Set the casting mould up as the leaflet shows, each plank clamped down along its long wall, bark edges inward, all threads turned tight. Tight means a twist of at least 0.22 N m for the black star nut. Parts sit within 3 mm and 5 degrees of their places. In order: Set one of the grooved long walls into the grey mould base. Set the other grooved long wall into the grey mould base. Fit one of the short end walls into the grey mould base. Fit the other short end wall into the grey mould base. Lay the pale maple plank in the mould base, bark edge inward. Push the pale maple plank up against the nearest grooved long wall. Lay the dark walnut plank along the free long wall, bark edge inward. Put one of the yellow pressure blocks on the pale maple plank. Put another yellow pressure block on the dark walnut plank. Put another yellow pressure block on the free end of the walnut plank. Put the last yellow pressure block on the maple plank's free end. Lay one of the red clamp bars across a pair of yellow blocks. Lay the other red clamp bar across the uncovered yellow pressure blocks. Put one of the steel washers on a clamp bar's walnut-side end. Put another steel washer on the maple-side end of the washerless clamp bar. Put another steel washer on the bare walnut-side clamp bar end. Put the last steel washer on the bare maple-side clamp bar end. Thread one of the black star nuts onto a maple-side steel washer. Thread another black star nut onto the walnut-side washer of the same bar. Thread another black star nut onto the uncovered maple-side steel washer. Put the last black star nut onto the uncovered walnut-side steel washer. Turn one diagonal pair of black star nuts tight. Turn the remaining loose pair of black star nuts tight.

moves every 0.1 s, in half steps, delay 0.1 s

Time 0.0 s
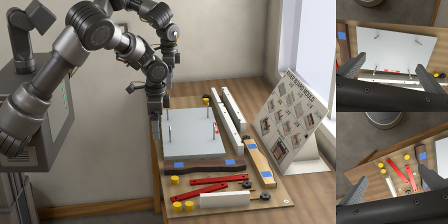C527 R488688582500600500505500600110e450585538 L499690685500600500505500600110e446604714

hold
B500500502
B500500508
B500500516
B500500524
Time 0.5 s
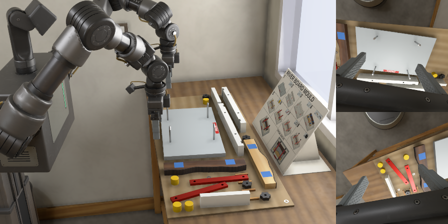C527 R488688584500600500503500600110e451585538 L498690686500600500503500600110e445604714

L498500504 B500500532
B500500539
R499500503 B500500546
L498500501 B500500552
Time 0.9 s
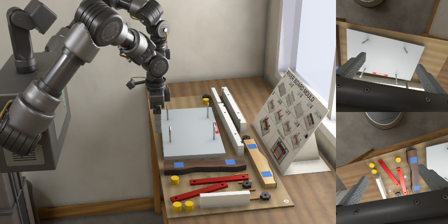C527 R488688595500600500493500600110e455585546 L487690699500600500493500600110e433604720

B500500559
B500500565
B500500570
R497498502 L497498502 B500500574
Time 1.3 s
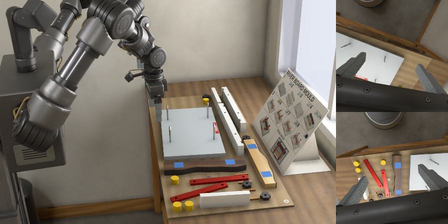C527 R485689616500600500476500597110e461585560 L465690717500600500476500597110e410604728

B500500578
B500500581
B500500583
L499500498 B500500585
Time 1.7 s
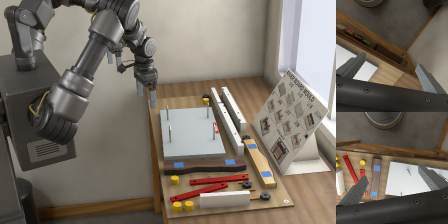C527 R475688641500600500454500589110e465585580 L433690735500600500454500589110e377604733

B500500586
B500500585
B500500584
B500500583
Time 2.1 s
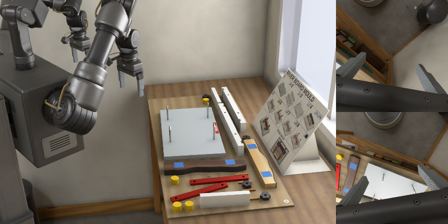C527 R459688664500600500433500574110e464585603 L394690745500600500433500574110e340604729

B500500581
B500500577
B500500574
B500500570
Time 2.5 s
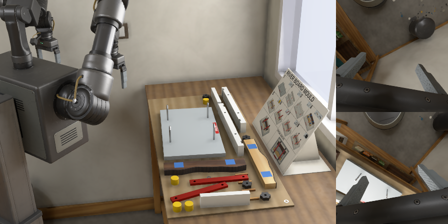C527 R438688682500600500417500556110e457585624 L356690745500600500417500556110e308604717

R502500499 B500500565
B500500559
B500500553
B500500545
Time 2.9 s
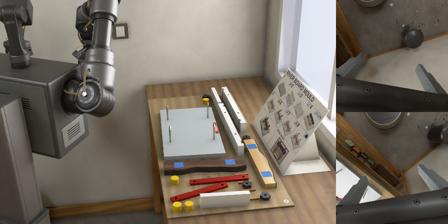C527 R419688692500600500408500540110e449585640 L327690739500600500408500540110e284604701

L504498500 B500500539
B500500531
R503500498 B500500524
L503500501 B500500516
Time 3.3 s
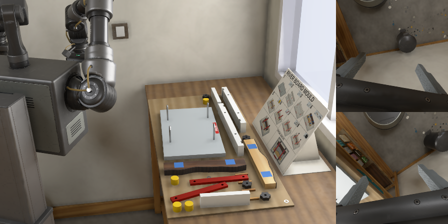C527 R409688697500600500405500531110e442585648 L313690733500600500405500531110e271604690

R504500500 B500500509
L503500501 B504500499
B514500486
B528499472
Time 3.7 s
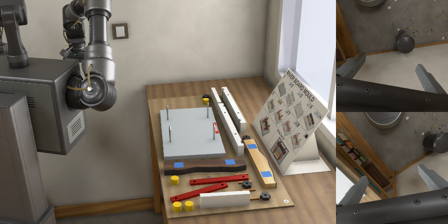C527 R406688697500600500404500528110e441585651 L308690732500600500404500528110e268604687

L508504509 B541499460
R510506513 L513504513 B551498450
L512504512 B558497443
B562496439
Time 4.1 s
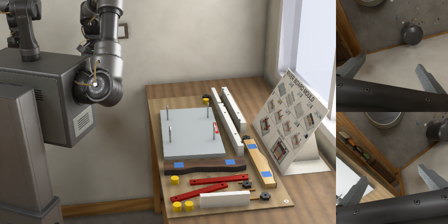C527 R426688711500600500408500540110e452585658 L334690757500600500408500540110e285604713

R504500495 B562497441
B558497445
B552497450
B542498459
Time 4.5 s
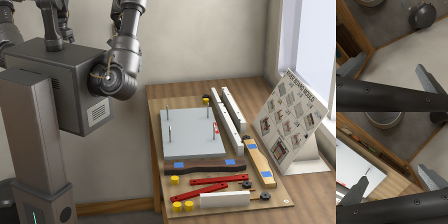C527 R457689724500600500417500555110e473585668 L375690786500600500417500555110e318604751

B531499472
B516499485
R490494494 L488496491
hold
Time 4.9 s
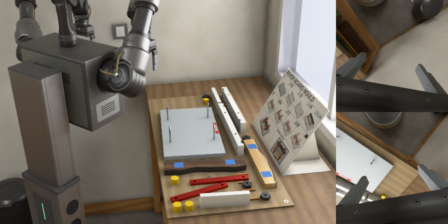C527 R471689729499600499421500561110e484585671 L394691797499600499421500561110e338604769

hold
hold
hold
hold
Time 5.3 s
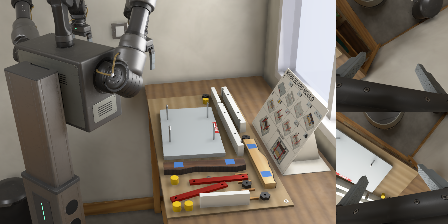C527 R468688727500600500421500561110e484585671 L391690795500600500421500561110e337604768

hold
hold
L496498498
hold
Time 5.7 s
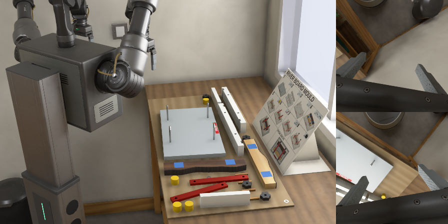C527 R469688728500600500421500561110e484585671 L392690795500600500421500561110e338604769

hold
R531514493500520500460 L511506475500522500500
R561526485500542500460 L519510445500546500500
R591538477500564500460e598538493 L528514414500570500500
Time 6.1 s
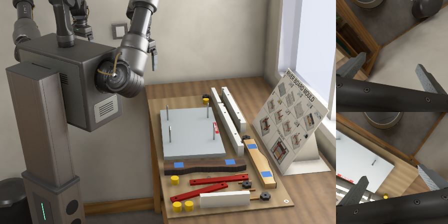C527 R473690727500600500426500568110e485585671 L393691793500600500427500568110e338604768

R609544473500578500460e633562489 L537518397500584500500
R622550470500584500460e642576481 L541522388500592500500
R627552471500586500460e631580474 L542522390500594500500
R623550472500584500465e613578468 L532518409500578500500
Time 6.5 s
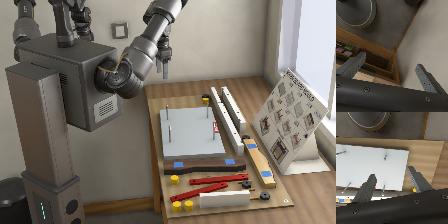C527 R494699722500600500470500596070e508596669 L399695773500600500476500597110e341602768

R618550472500586500500e597574464 L519514431498558501500
R618548472499588498500e588576460 L509508460498532501500
R618548472499586498500
R621548473499584498500 L502500499499502498500
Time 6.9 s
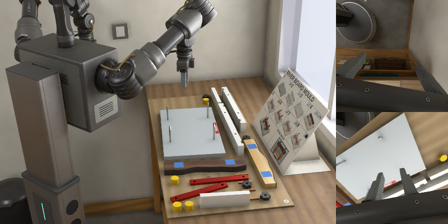C527 R515707717499600500522500598035e529611662 L403697761499600501510499600110e348599767

R621548473501586497500e558566461
R620548471502586499500e554570461
R618550472502584499500
R618554472500582500500
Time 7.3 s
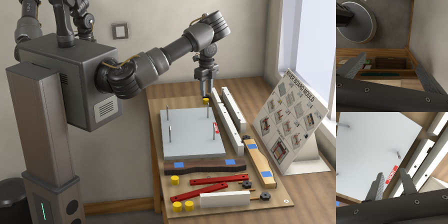C527 R542718711499600500577500564035e540624654 L403697761500600500511500599110e348599767

R615556474499580498500
R590550479499566498500
R566540486501548497500
R535524493502526499500
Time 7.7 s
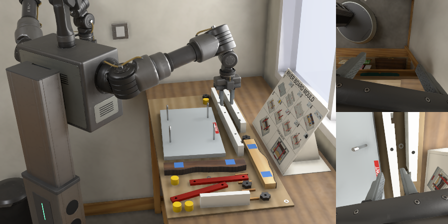C527 R562729706499600499598501518035e545635651 L403697761500600500511500599110e347600767

R515510498502510499500
hold
hold
hold
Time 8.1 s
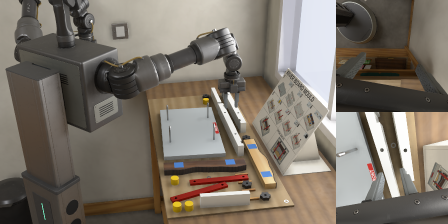C527 R565731705500600500599500510035e546639651 L403697761500600500511500599110e347600767

hold
hold
R498508480 L499500498
R494520462
R490532441
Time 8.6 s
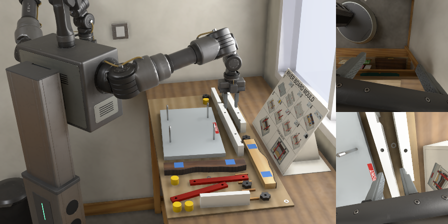C527 R565731705500600500599500511035e547639650 L403697761500600500511500599110e347600767

R489540434
R492542447
R494540471
R498526489
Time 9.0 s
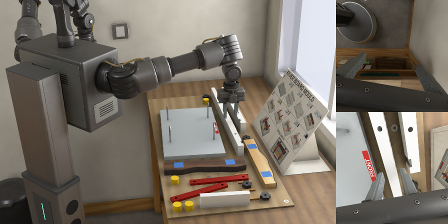C527 R564738694500600500599500511035e551642639 L403697761500600500511500599110e347600767

hold
hold
hold
hold
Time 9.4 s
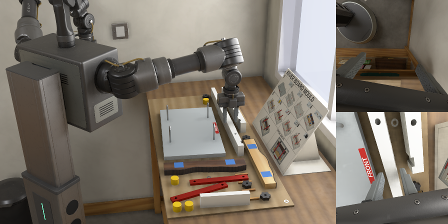C527 R563742692500600500599500511035e552644638 L403697761500600500511500599110e347600767

R499524498
R497546499
R497554499497502499500
R501542502
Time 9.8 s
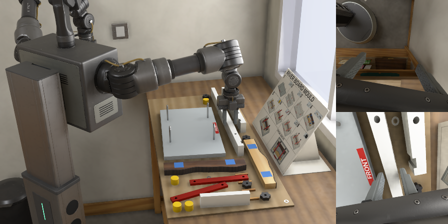C527 R563746692500600500599500511035e552646639 L403697761500600500511500599110e347600767

R500524500 L500500500
R499510498
hold
hold
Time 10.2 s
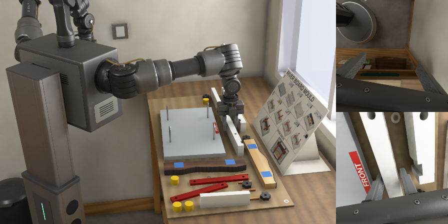C527 R563752692500600499600500510035e552650641 L403697761500600500511500599110e347600767

hold
R500500500500500500465
hold
hold
R500498500
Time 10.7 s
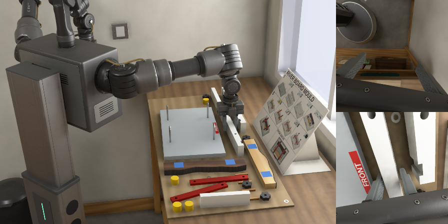C527 R563752692500600499600500510027e552650641 L403697761500600500511500599110e347600767

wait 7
R500496500
hold
hold
R497464499
R489430502503500501500
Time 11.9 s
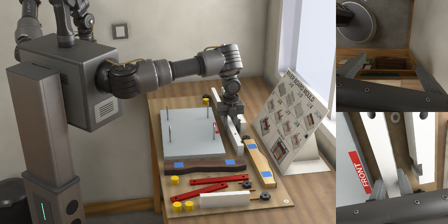C527 R563752692500600499600500510025e552650641 L403697761500600500511500599110e347600767

R468398505
R441386507
R418388511
R404400515498502501500
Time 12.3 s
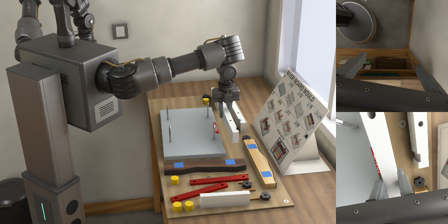C527 R556733693500600501600500510025e552640637 L403697761500600500511500599110e347600767

R389428517
R378454518500502500500
R370486519500502500500
R367504518e475496564
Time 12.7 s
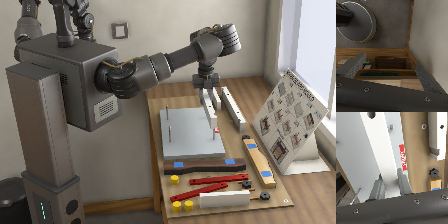C527 R534721696500600501600499508025e549631639 L403697761500600500511500599110e347600767

R362510519498502501500e467496578
R362502521e455480585
R362496521e443470589
R367492518500500500500e438474588
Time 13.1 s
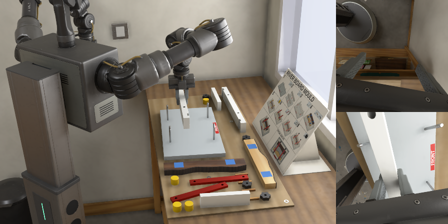C527 R508722700501600500600499506025e543630653 L403697761500600500511500599110e348599767

R385492514501502502500e443484573
R416494510e455494554
R453496507e472494531
R480498502
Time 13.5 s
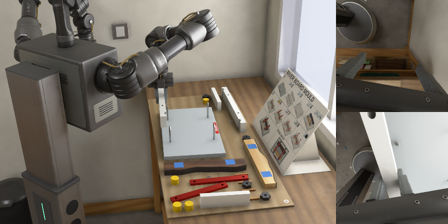C527 R488721703500600500600500505025e532626668 L403697761500600500511500599110e348599767

hold
hold
hold
R497496499
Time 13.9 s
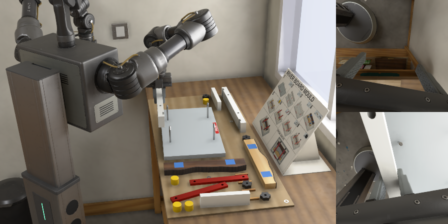C527 R487721703500600500600500505025e531626669 L403697761500600500511500599110e348599767

hold
R510498485
R532500460
R549506441
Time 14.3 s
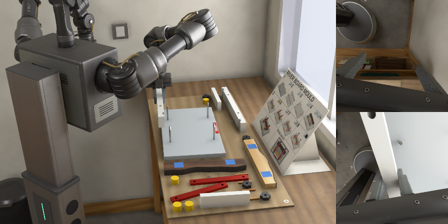C527 R488721701500600500600500505025e531626669 L403697761500600500511500599110e347599767

R549514438
R535520454497500499500
R516518476
R501512497
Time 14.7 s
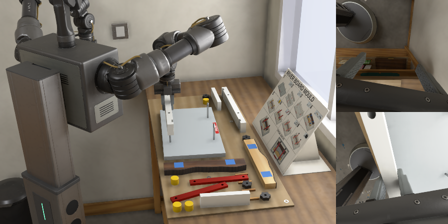C527 R496725691500600500600500505025e539629659 L404697760500600500511500599110e347600767

R498510504
R498510501
R501510497
R501508497
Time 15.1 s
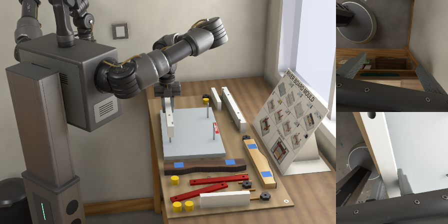C527 R496728691500600499600500505025e540631659 L403697761500600500510500599110e347599767

hold
hold
hold
hold
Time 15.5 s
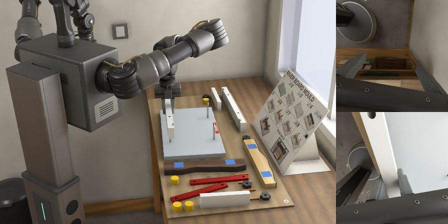C527 R496729691500600499600500505025e540632660 L403697761500600500511500599110e347599767

R499522498
R500548500e501536513
R499568498e501552518
R500568500e500554516
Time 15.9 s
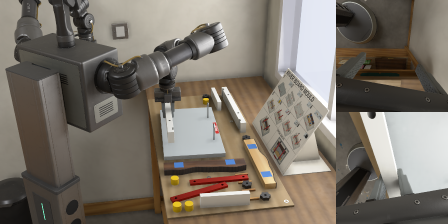C527 R496735691500600499600500505025e540636661 L403697761500600500511500599110e347600767

R500560500e502550511
R499546498e501540506
R499524498e499520505
hold
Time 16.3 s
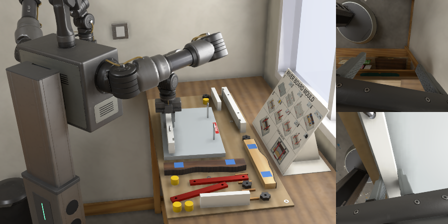C527 R496747691500600499600500505025e540646663 L403697761500600500511500599110e347600767

hold
hold
hold
R500500500502500499510
R500500500502500499509
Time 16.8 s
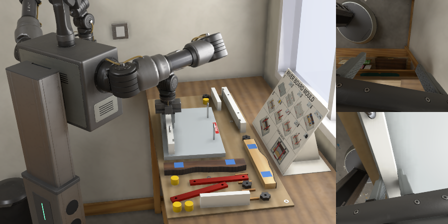C527 R496747691500600499600500505025e540647664 L403697761500600500511500599110e348599768

hold
hold
hold
hold
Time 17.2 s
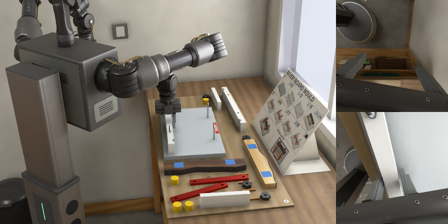C527 R496747691501600500600499505034e540647664 L403697761500600500511500599110e348599768

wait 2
R500472500
R501442497
R508412493
R516398484
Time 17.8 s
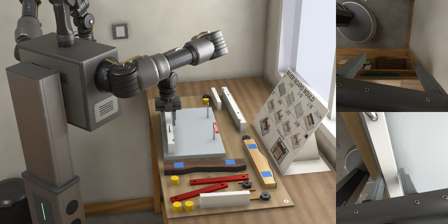C527 R496742691500600500600500505034e540643663 L403697761500600500511500599110e348599768

R531396470e518412429
R547402454498500501500e522420408
R556408449e524434395
R557408448e518440392
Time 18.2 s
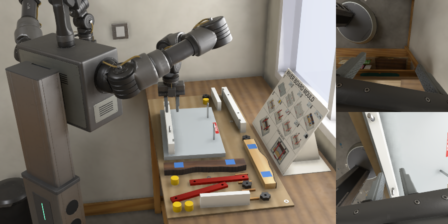C527 R502722686501600500600499505034e543627650 L403697761500600500511500599110e347600767

R555410447e511442389
R554410450e498434390
R545426457e493446409
R533444469e492464435
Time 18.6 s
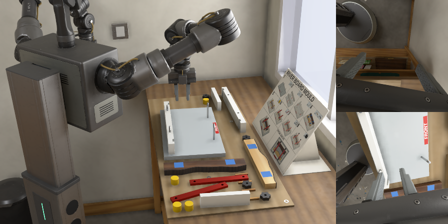C527 R513704675500600500600500505034e546615628 L403697761500600500511500599110e347600767

R518470483
hold
hold
hold
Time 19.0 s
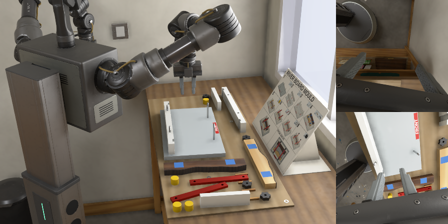C527 R517697671500600500600500505034e545610619 L403697761500600500511500599110e347600767

hold
hold
hold
R502502499
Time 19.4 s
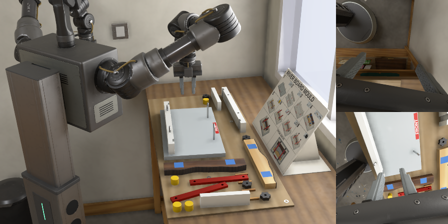C527 R517697671500600500600500505034e545610619 L403697761500600500511500599110e347600767

hold
hold
hold
hold
B500500496
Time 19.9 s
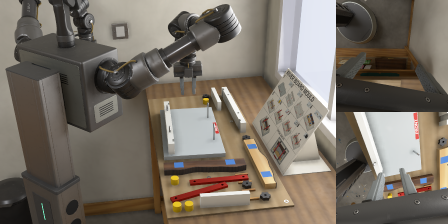C527 R517697671500600500600500505034e545610619 L403697761500600500511500599110e347600767

B500500488
B500500477
B500500468
L503498498 B500500461
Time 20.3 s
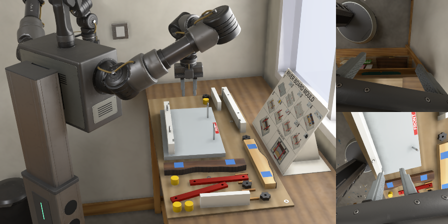C527 R518697666500600500600500501034e544610614 L408697761500600500515500599110e352600769

R502500496 B500500453
L502500499 B500500445
L502500499 B500500439
B499500432
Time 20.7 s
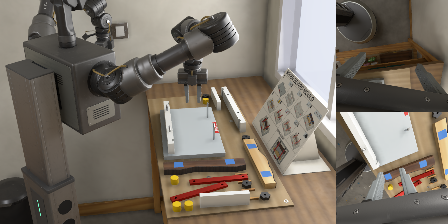C527 R521697651500600500599500488034e540610595 L424697759500600500527500596110e370599774

B499500429
B499500424
B499500421
B499500418
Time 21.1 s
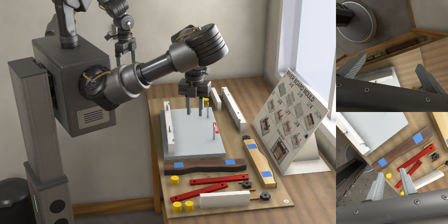C527 R521697621500600500594500465034e528610566 L453697749500600500549500587110e400599777

R499500498 B499500417
B499500416
L501500497 B499499417
B499499418
